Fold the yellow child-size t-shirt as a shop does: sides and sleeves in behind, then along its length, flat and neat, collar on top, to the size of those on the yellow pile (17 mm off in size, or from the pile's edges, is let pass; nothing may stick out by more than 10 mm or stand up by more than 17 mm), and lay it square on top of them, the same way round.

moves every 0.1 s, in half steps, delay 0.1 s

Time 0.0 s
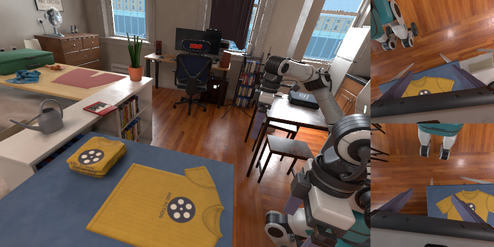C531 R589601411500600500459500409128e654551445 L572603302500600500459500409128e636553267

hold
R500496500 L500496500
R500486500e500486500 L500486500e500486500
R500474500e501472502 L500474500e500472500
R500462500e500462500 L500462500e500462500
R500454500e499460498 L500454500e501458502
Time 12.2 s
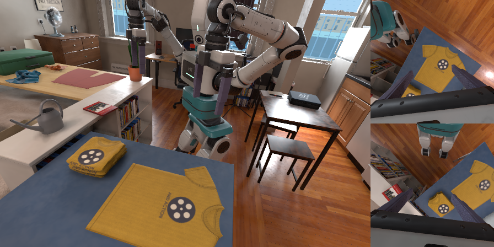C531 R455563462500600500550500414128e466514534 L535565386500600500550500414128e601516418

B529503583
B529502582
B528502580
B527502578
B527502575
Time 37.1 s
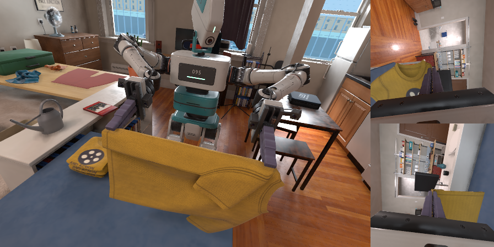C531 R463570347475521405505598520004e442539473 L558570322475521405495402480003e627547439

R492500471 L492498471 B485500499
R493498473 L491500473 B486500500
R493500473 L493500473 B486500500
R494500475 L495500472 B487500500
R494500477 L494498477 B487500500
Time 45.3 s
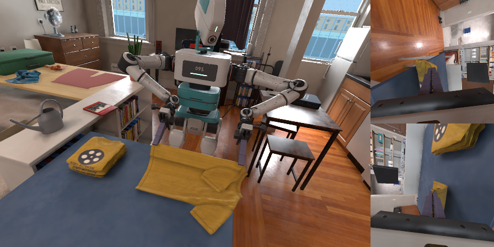C531 R483638420478547414512588545004e437564490 L578637395478547415488412455003e657573474

R512542549508500499500e492544501 L512544549508500497500
R511542547508500499500e494544502 L511542547508500497500e506516513
R508540542508500497500e502530499 L510538543508500497500e507520515
R509536539506500498500 L511536539506500498500
R510530535506500498500 L509532533506500500500
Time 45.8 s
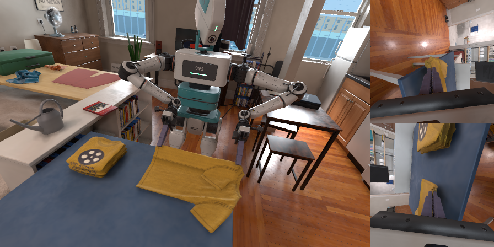C531 R486649432479553418513585551004e437574489 L581649408479553418486415449003e660577477

R508530531506500498500 L508528529506500500500
R506524525504500499500 L506524525506500498500
R505520521504500501500 L506522523
R504516518504500501500 L504516518502500499500
R503514514 L503512514502500499500
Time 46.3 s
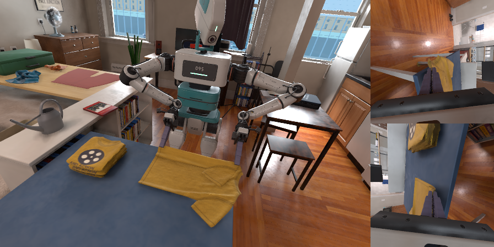C531 R488656440479557420514582555004e438579489 L583656415479556420486417446003e660579479

R503508508 L503510509
R501504504502500499500 L501506504502500499500
R501502502
L500500500
hold
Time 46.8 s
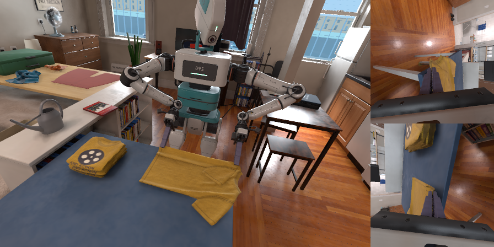C531 R488657441480558421514582556004e438580489 L583657417479557421485418445003e660579479

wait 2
R500500500500500500523 L500498500500500500523
R499498498
R499496498 L499496498
R499496498 L501494496
R499496498
R499496498 L499496498
hold
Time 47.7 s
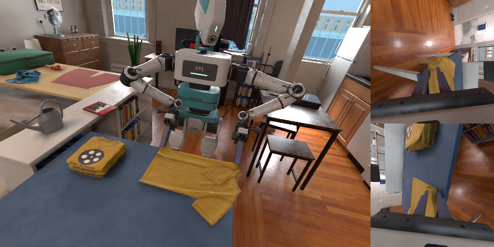C531 R488656441480558421514582556027e438579489 L583657416479557421485418444026e661579479

hold
hold
R501500502 L501500502
R501500504 L499500504
R503500509 L501500510
R503498514e503496497 L503500514502500499500
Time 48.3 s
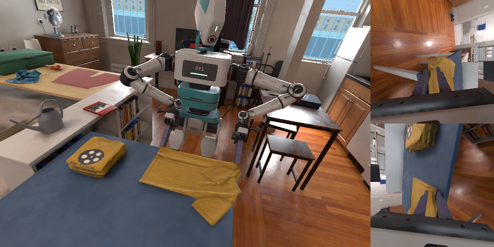C531 R488656442480558421514582556027e438579489 L583656417479557421485418445026e661579480

R504496518502500499500 L506498517
R504496520 L504496520502500499500
R505494521504500499500 L506494523504500499500
R506492523 L506492523
R504488520504500499500 L506488519502500499500
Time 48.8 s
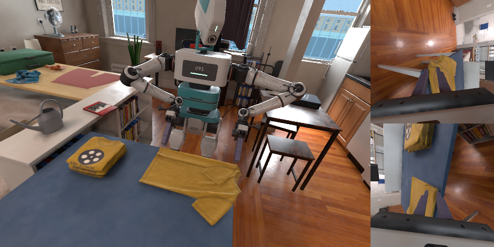C531 R490655447480559422515580558027e438579489 L585655423480559422485420443026e663578483

R506486517506500498500 L504484518506500498500
R501480510510502499500 L501480510510498499500
R499476503516500497500 L501476502516498497500
R499468496520500496500 L496468495520500496500
R498460494523500494500 L494458494523500494500
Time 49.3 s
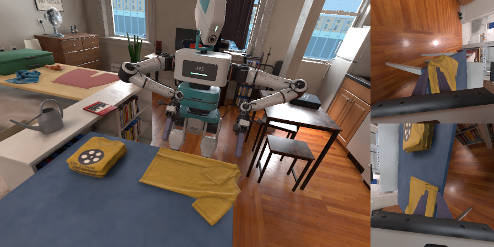C531 R490648449482569430517573566027e434572491 L585648425482568429483427434026e666574486

R499454490525500494500e475434521 L489454493525500494500
R497450486525500494500e479438524 L487452492527500493500
R497452484525500494500e480448523 L487454487527500493500
R495454485527500493500 L484456489528500495500
R495454479527500493500 L480454484528500495500
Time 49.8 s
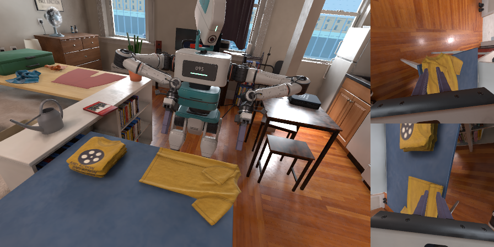C531 R489635446487585448521553582027e428556497 L582635422487585448479447418026e661567479

R493456473527500493500 L476456479527500493500
R492456465527500493500 L471456472527500493500
R492458463525500494500 L468458468527500493500
R494460462523500494500 L468460468523500494500
R494464464521500495500 L470464468521500495500
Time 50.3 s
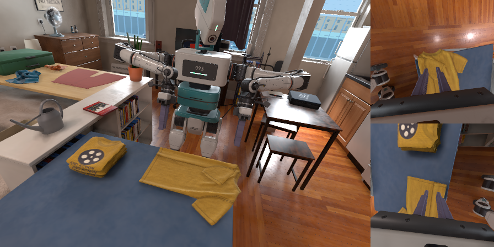C531 R487623436493595471524530592027e430551497 L574623414493595471476470408026e647558464

R493468466518500496500 L473470471518498496500
R492474469516500497500 L474474473514498497500
R494480475512500498500 L480478479511500496500
R497484480508500497500 L486482484509500497500
R497488486506500498500 L490488489506500498500
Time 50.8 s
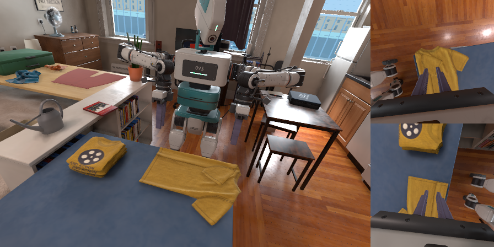C531 R486616429496599485524516596027e436550493 L568616408496599485475485404026e634554456

R497494492 L493494492
L496498495500500500500
R499500498
hold
hold
B501500500
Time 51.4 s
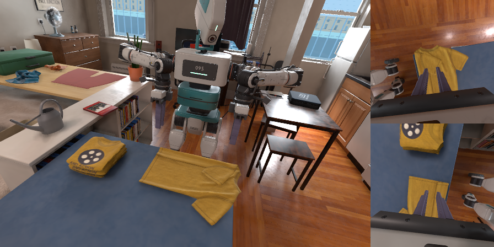C531 R485615427497599486525514596027e437550492 L566615407497599486475486404026e633553455

B509500500
R500500500 B523500500
B538500500
B549500501
B555500501
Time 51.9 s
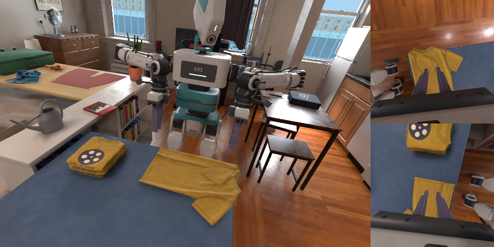C531 R482615413497599486524515596027e433550478 L563615392496599486475485404026e629553441

B554500501
B548500500
B537500500
L501498504 B523500500
R501498504500500500500
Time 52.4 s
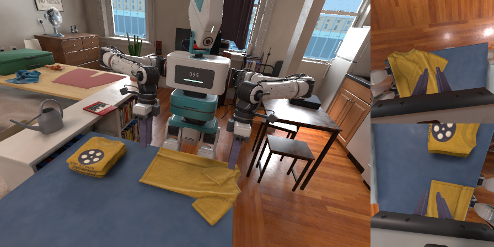C531 R476616390497599486524514596027e427550455 L557616369497599487476486404026e623553418

hold
hold
hold
hold
hold
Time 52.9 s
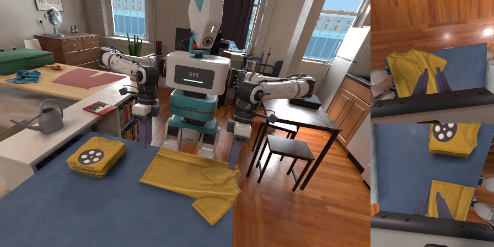C531 R476615391497599486524514596027e427550455 L557615370497599486476486404026e623553419

hold
R500506500500500500506 L497506497500500500506
R499512498502500499500 L496512493502500499500
R499524498504500499500 L491524486504500499500
R499534498504500499500 L487534479504500499500
R499542496504500499500 L483542474504500499500
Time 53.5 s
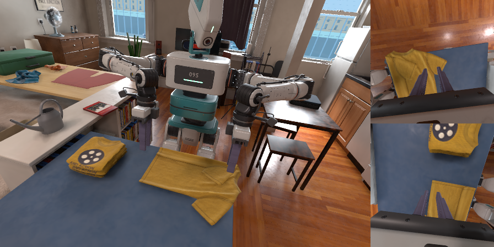C531 R476619390497599488524512596031e427553454 L555619368497599488475488404032e619555416

R499546496506500498500 L480546473506500500500
R499548496506500500500 L480548473506500500500
R499548496506500500500 L480548471504500499500
R499548496506500498500 L480548471504500499500
R497548497506500498500e506520494 L480550471506500498500
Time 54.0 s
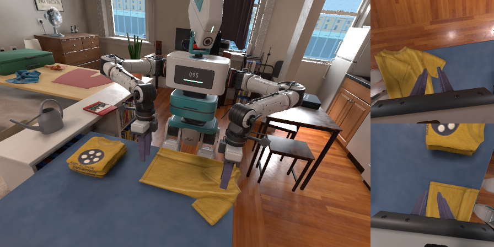C531 R476632389498600494525506597033e429560451 L550632360498600493475493403032e608562411

R497548497506500498500 L480548471506500498500
R499548496504500499500 L480548471504500499500
R499544496504500499500 L483542474504500499500e453518493
R499536496504500499500 L484536478
R499524498 L488524483502500499500
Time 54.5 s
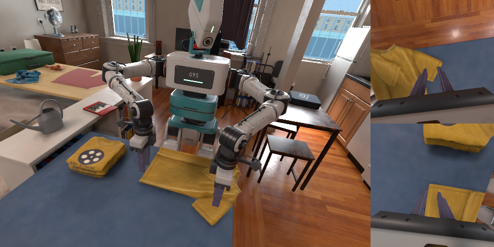C531 R475645388500600499525501597033e432567449 L545645353500600499475499403032e594568408

R500516500502500499500 L495516491
L499506496
hold
hold
hold
